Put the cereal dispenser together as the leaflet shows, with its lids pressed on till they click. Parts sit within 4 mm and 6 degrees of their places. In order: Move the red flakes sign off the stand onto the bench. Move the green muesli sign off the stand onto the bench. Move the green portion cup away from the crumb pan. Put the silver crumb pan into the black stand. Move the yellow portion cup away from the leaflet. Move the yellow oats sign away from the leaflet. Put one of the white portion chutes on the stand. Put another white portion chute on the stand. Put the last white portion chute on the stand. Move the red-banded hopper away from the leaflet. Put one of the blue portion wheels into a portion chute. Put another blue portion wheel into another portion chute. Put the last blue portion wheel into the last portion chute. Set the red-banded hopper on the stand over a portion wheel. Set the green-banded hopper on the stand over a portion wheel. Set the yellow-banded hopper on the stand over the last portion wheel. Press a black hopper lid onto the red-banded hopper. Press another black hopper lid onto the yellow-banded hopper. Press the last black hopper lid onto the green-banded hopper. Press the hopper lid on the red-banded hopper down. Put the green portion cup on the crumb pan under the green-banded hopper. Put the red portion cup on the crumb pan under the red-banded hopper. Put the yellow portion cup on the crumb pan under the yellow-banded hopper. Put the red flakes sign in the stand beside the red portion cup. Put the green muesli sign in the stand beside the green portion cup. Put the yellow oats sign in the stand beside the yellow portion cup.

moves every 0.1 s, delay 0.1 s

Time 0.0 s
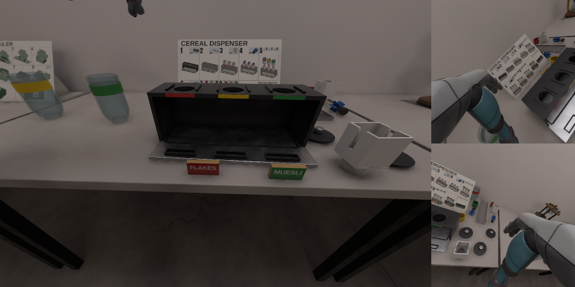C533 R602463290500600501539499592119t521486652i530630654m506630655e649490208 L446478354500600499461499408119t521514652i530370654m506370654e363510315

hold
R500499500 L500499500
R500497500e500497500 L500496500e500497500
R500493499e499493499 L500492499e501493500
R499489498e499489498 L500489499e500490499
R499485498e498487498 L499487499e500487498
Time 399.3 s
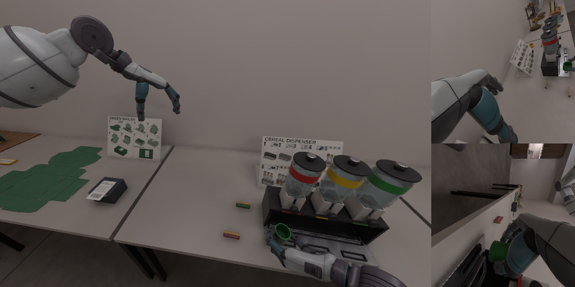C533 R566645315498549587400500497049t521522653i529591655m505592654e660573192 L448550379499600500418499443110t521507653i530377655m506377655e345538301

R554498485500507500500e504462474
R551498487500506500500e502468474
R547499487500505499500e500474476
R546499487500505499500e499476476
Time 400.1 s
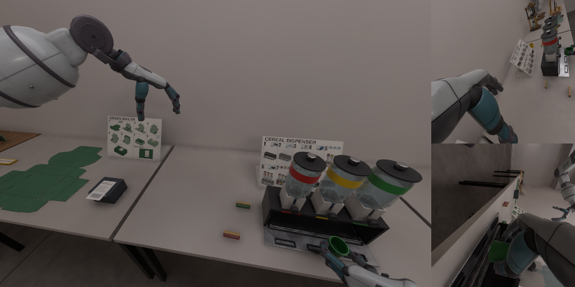C533 R612644303512549586401500514049t521522653i529591655m505592654e660548167 L448549379499600500418499443110t521507653i530377655m506377655e345538301

R549502497500504500500
R543504502
R534505514500502499500
R523509527
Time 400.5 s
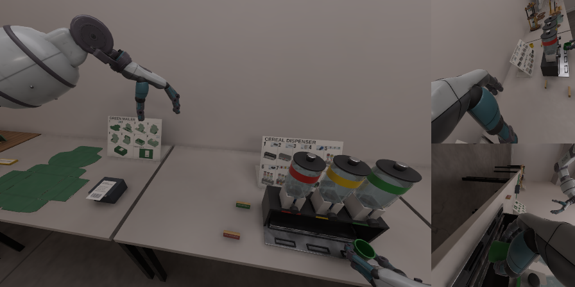C533 R630646304515549586402500518049t521522653i529591655m505592654e660547167 L448549379499600500418499443110t521507653i530377655m506377655e345538301

R512510530
R507507525
R503504514
hold
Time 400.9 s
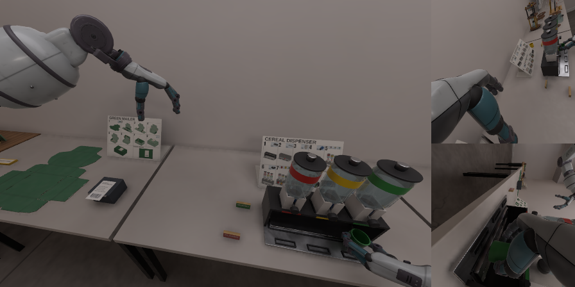C533 R634649313516549586402500518049t521522653i529591655m505592654e662546177 L448550379499600500418499443110t521507653i530377655m506377655e345538301

R499500500
hold
Rt499514498
hold
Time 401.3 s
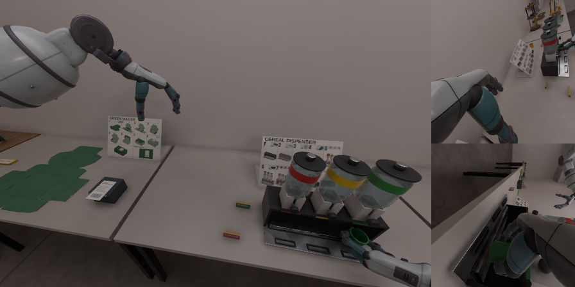C533 R634649314516549586402500519049t521522653i529591655m505592654e662547179 L448549379499600500418499443110t521507653i530377655m506377655e345538301

hold
hold
R502500509499500500500
R504501519497500501500
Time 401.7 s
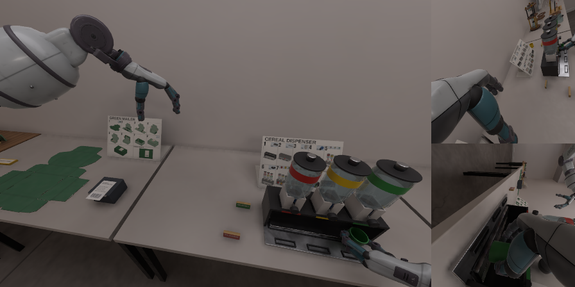C533 R634649314516549586402500519049t520522653i529591655m505592655e662547179 L448549379499600500418499443110t521507653i530377655m506377655e345538301

R506503528496500501500
R506504530495500501500
R504505524
R503504516498500500500
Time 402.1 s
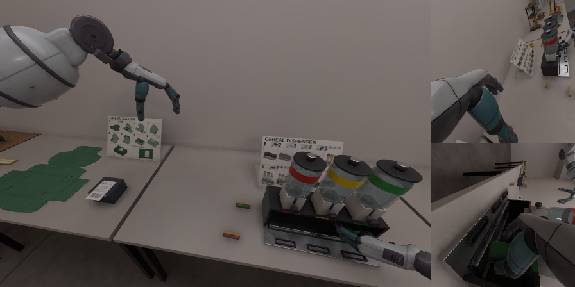C533 R636650325515554583402500518049t520522653i529591655m505592655e664545191 L448550379499600500418499443110t521507653i530377655m506377655e345538301

R501505506
R501503502
R500505499t502514498
R500505500
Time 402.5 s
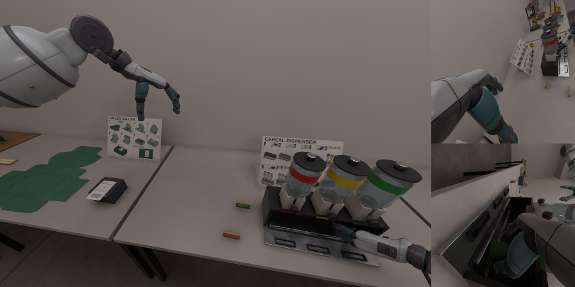C533 R637653328515555582402500518049t520522653i529591655m505592655e664545197 L448549379499600500418499443110t521507653i530377655m506377655e345538301

R500506500
R500507500
R500506499
R500504499
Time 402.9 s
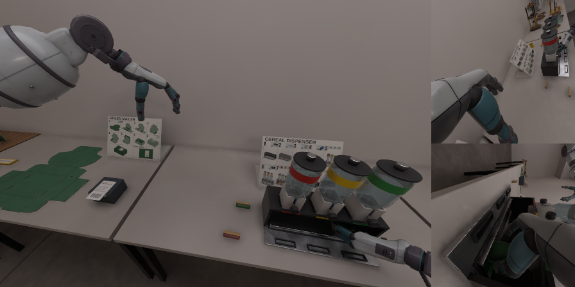C533 R637655328515555582402500518049t521522653i529591655m505592655e664547198 L448549379499600500418499443110t521507653i530377655m506377655e345538301

R500502500
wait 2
Rt501510499i500494499m500496499
Rt500503500i500498500m500499500
Rt500499500i500501500m500501500
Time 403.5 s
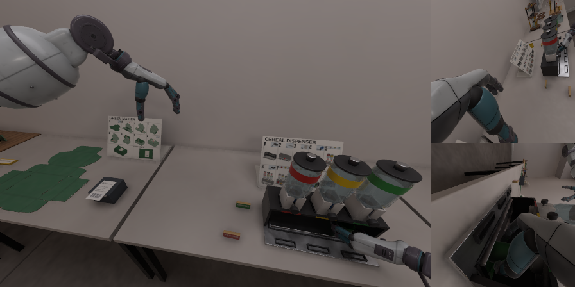C533 R637656328515555582402500518049t521522653i530591655m505592655e664547198 L448549379499600500418499443110t521507653i530377655m506377655e345538301

hold
Ri500501500m500501500
Rt500499500i500501500m500501500
Rt500497500i500503500m500503500
Rt501493500i500509500m500506500
Ri500509500m500507500
Rt501496500
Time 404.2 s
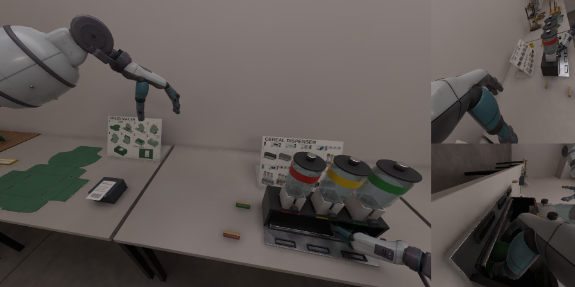C533 R637656328515555582402500518064t521515653i530600655m505599655e664547198 L448549379499600500418499443110t521507653i530377655m506377655e345538301

Rt500499500i500502500
hold
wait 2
R498497488
R495494475
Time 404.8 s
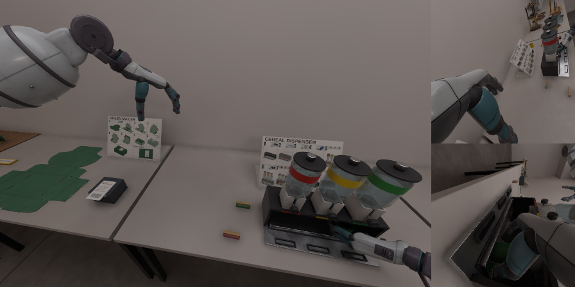C533 R636656328515555582402500518067t521514653i530602655m505601655e664547197 L448549379499600500418499443110t521507653i530377655m506377655e345538301

R493490460
R493488453
R498486451504502502500
R505486455508503505500
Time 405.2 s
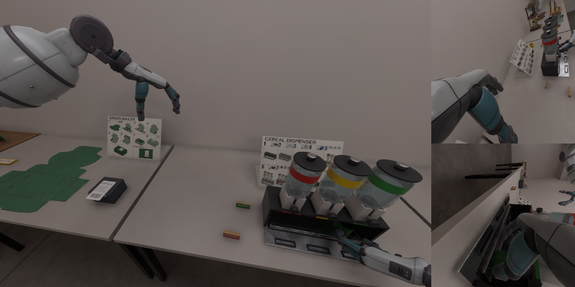C533 R634651311516554582402500519067t521514653i530602655m505602655e662545176 L448549379499600500418499443110t521507653i530377655m506377655e345538301

R515488462512505507500
R522489470514506508500
R527490475515508509500
R528489478516508509500
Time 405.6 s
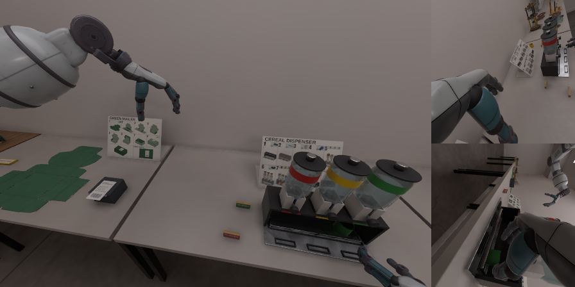C533 R639646298517544588404488525067t521514653i530602655m505602655e658548160 L448549379499600500418499443110t521507653i530377655m506377655e345538301

R529490479516509509500
R529490480515509510500
R530490480514510510500
R530490481514511510500
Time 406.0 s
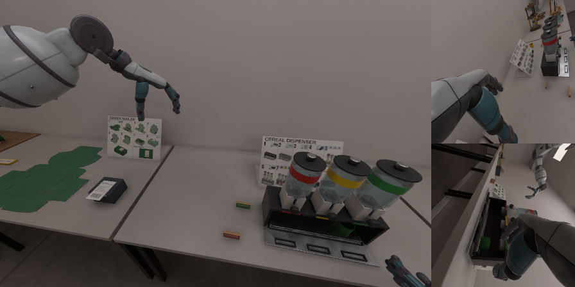C533 R653640288524525594411466532067t521514653i530602655m505602655e655549153 L448549379499600500418499443110t521507653i530377655m506377655e345538301

R528489481514511511500
R528488480514511511500
R528487479513511512500
R527487478512511512500
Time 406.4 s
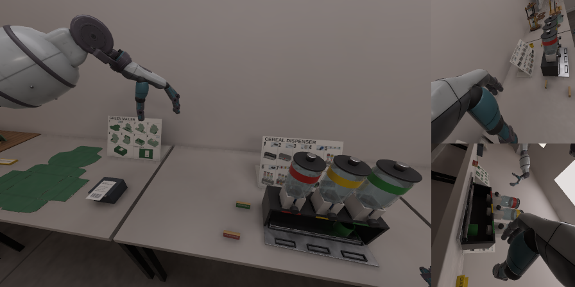C533 R663636280534514593422448536067t521514653i530602655m505602655e655549153 L448549379499600500418499443110t521507653i530377655m506377655e345538301

R526486477511512512500e499498497
R525485476510512512500e498497494
R524484475510513513500
R523484474509513513500
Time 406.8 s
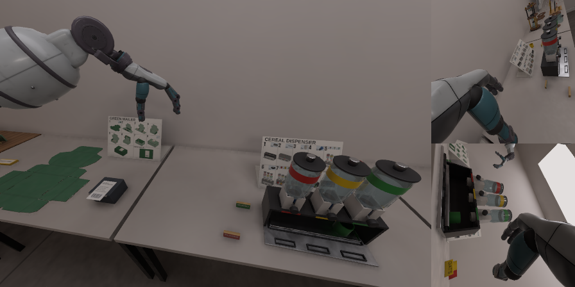C533 R676629269547508588442428538067t521514653i530602655m505602655e654549149 L449550379499600500418499443110t521507653i530377655m506377655e345538301

R523482474508514513500
R522481473508514513500
R520480471507514512500
R519480471507514512500
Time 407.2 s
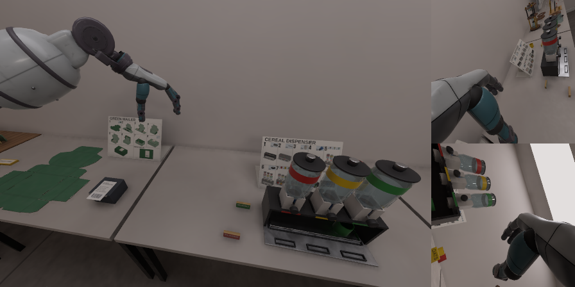C533 R685623259560509579462416538067t521514653i530602655m505602655e650548141 L449550379499600500418499443110t521507653i530377655m506377655e345538301

R518480471507514512500e495478491 Le500500501
R517480471506514512500
R519479468506516514500
R519477467507517513500
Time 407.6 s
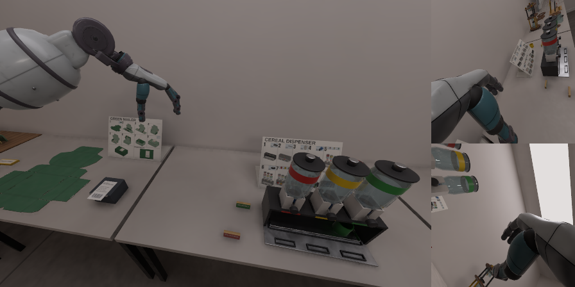C533 R693615248572514568484408536067t521514653i530602655m505602655e646542133 L449550379499600500418499443110t521507653i530377655m506377655e345538302

R516477469507516511500
R516478470506516511500
R517478470506516511500
R517479470506516510500
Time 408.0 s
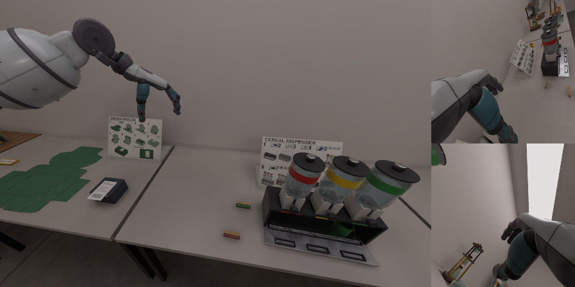C533 R701606233582523552510404528067t521514653i530602655m505602655e638536123 L449551379499600500418499443110t521507653i530377655m506377655e345538302

R517478470506515510500
R518477469506515510500
R518476467507516510500
R519476467506516510500
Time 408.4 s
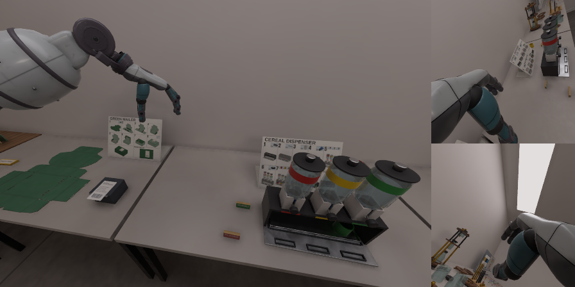C533 R710596218588534534532406513067t521514653i530602655m505602655e626531110 L449551379499600500418499443110t521507653i530377655m506377655e345538301

R520476467506515511500
R521475466506514512500
R519474464506514512500
R518472462505514513500
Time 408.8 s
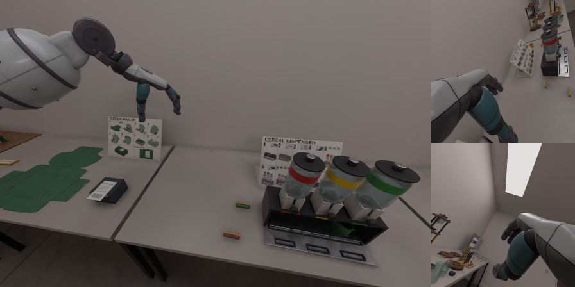C533 R717588205587545520547412498067t521514653i530602655m505602655e618529104 L449551379499600500418499443110t521507653i530377655m506377655e345538301

R515471461504513514500
R511470461503512515500
R505470461503511516500
R498470462502510516500e468477489
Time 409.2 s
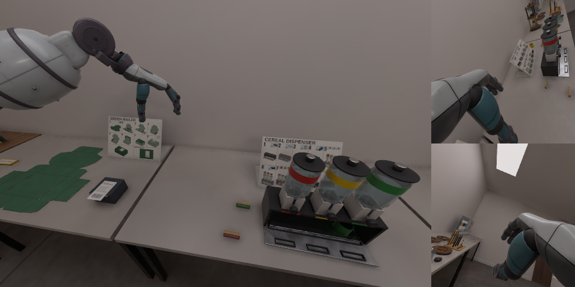C533 R724576186577564507564426481067t521514653i530602655m505602655e604519096 L449551379499600500418499443110t521507653i530377655m506377655e345538301

R490471464501510517500e467475491
R483472467500509517500
R477473471500508518500
R472477475499507519500
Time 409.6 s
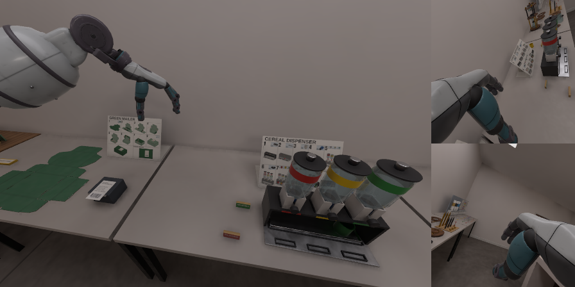C533 R718563170559581499577444470067t521514653i530602655m505602655e590504093 L448549379499600500418499443110t521507653i530377655m506377655e345538301

R468479479498506519500e471466502
R466481481498506518500e475492493
R463482480498505517500e478517485
R461483478497504516500e480534480
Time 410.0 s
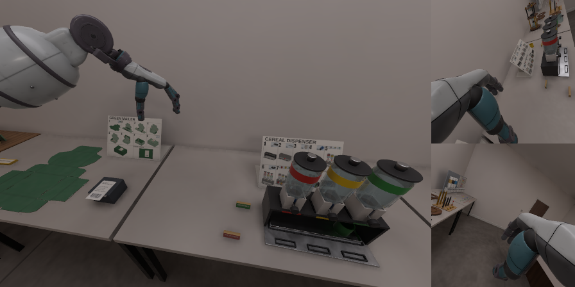C533 R703555160536593493586464464067t521514653i530602655m505602655e579499090 L448550379499600500418499443110t521507653i530377655m506377655e345538301

R464486480498502511500e486552478
R469488484e491565479
R475490487e495565484
R479493490e498555491
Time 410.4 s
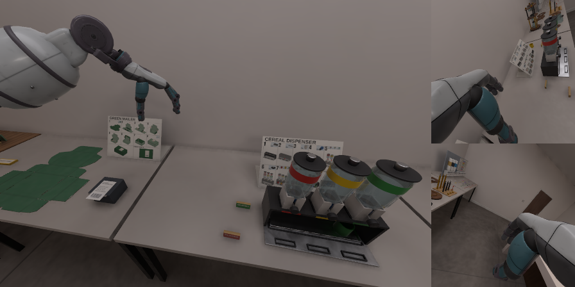C533 R688549153524597491589474463067t521514653i530602655m505602655e573524082 L448550379499600500418499443110t521507653i530377655m506377655e345538302

R485495493e501538496
Re502518499
Le499498500
hold
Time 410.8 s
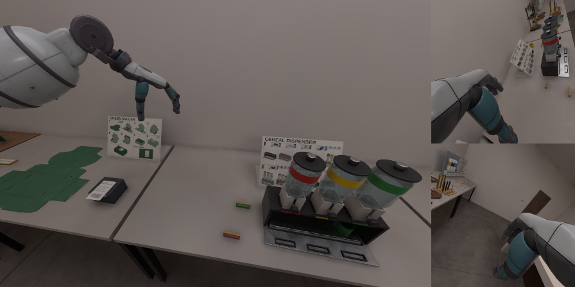C533 R682547150524597490589474463067t521514653i530602655m505602655e573533080 L448549379499600500418499443110t521507653i530377655m506377655e345538301

hold
hold
hold
B500499500
B500497501
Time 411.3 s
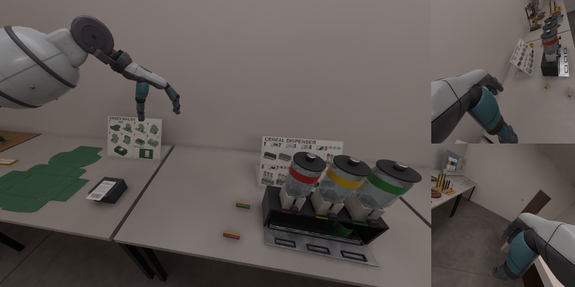C533 R683547150524597490589474463067t521514653i530602655m505602655e573533081 L448550379499600500418499443110t521507653i530377655m506377655e345538301

B500495502
B501493502
B501491502
B501490503
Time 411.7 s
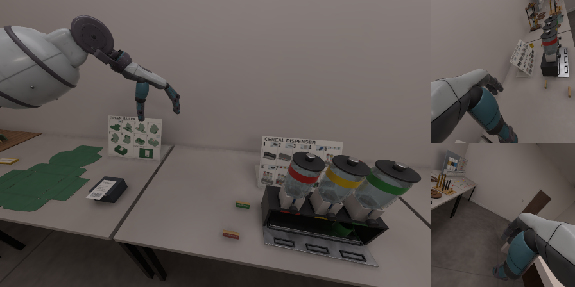C533 R683547150524597490589474463067t521514653i530602655m505602655e574533081 L448550379499600500418499443110t521507653i530377655m506377655e345538301

B501489504
B501487505
B501485505
B502483505
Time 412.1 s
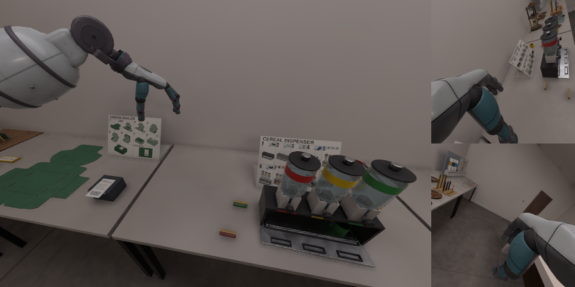C533 R683547150524597490589474463067t521514653i530602655m505602655e574533080 L448550379499600500418499443110t521507653i530377655m506377655e345538301

B502482505
R501501500 B502480506
B502479507
B502478507
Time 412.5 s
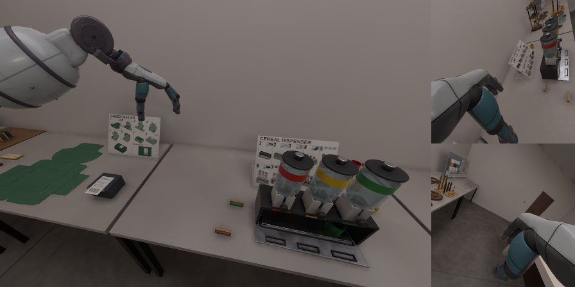C533 R683547150524597490589474463067t521514653i530602655m505602655e573533081 L448550379499600500418499443110t521507653i530377655m506377655e345538301

B502476508
B502474508
B502473509
B503472509
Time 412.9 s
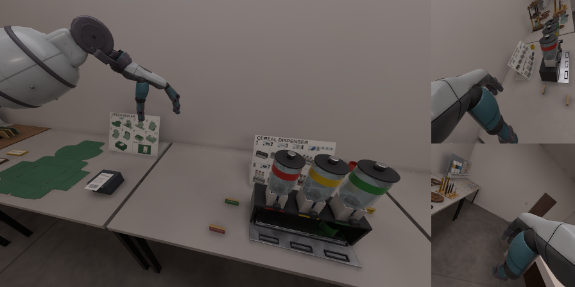C533 R683547150524597490589474462067t521514653i530602655m505602655e575533080 L448550379499600500418499443110t521507653i530377655m506377655e346538300

B503471509
B503470509
B503468510
B503467511
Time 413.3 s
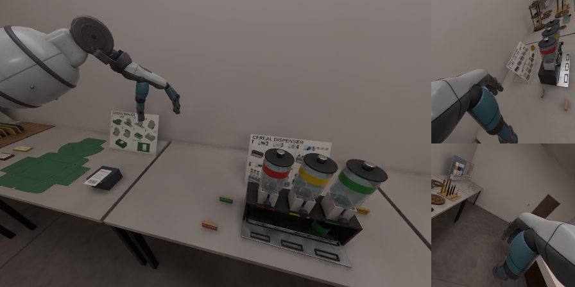C533 R683547150524597490589474462067t521514653i530602655m505602655e573533080 L448550379499600500418499443110t521507653i530377655m506377655e345538301

B503466511
B503465511
B503464511
B503463511
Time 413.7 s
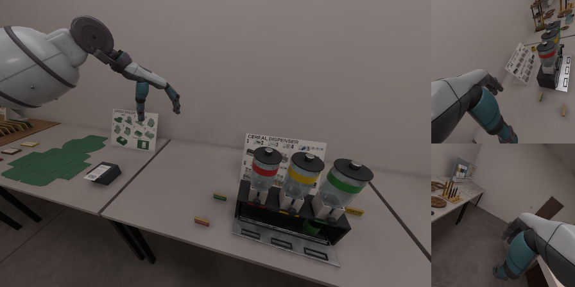C533 R683547150524597490589474462067t521514653i530602655m505602655e576533080 L448550379499600500418499443110t521507653i530377655m506377655e346538300

B504463512
B504462512
B504461513
B504460513
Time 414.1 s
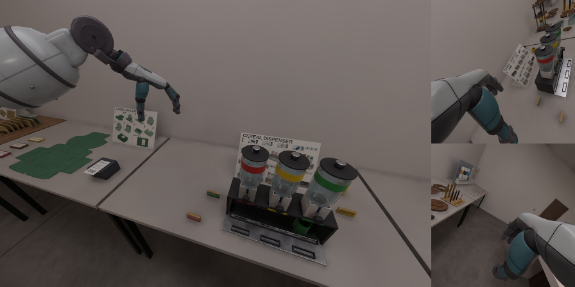C533 R683547150524597490589474462067t521514653i530602655m505602655e573533081 L448550379499600500418499443110t521507653i530377655m506377655e345538301

B504460513
B504459512
B504459513
B504458513
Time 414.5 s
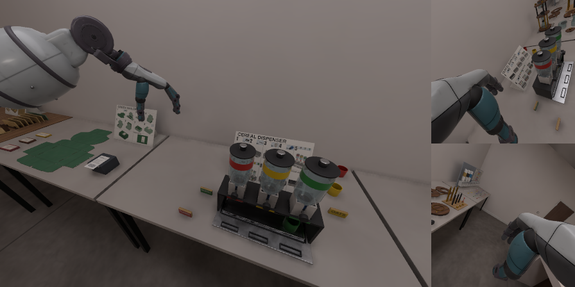C533 R683547150524597490589474462067t521514653i530602655m505602655e576533080 L448550379499600500418499443110t521507653i530377655m506377655e346538300

B504458513
B504458513
B504458514
B504458514
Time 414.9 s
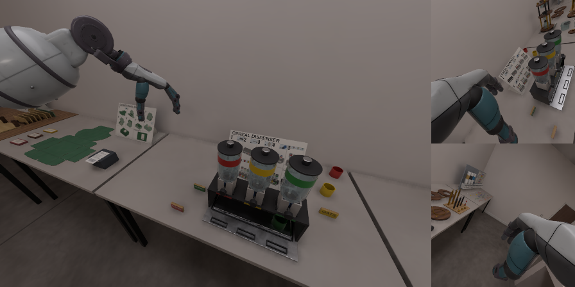C533 R683547150524597490589474462067t521514653i530602655m505602655e576533080 L448550379499600500418499443110t521507653i530377655m506377655e346538300

B504458513
B504458513
B504458513
B504458514
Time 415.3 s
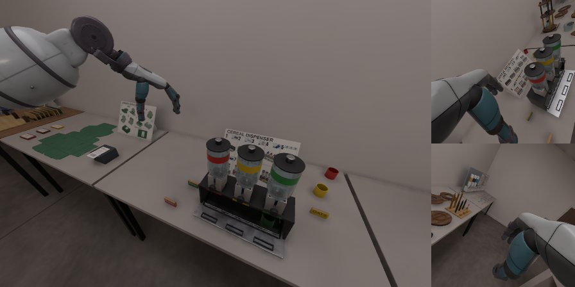C533 R683547150524597490589474462067t521514653i530602655m505602655e573533081 L448550379499600500418499443110t521507653i530377655m506377655e345538301

B504458513
B504458513
B504459513
B504460513
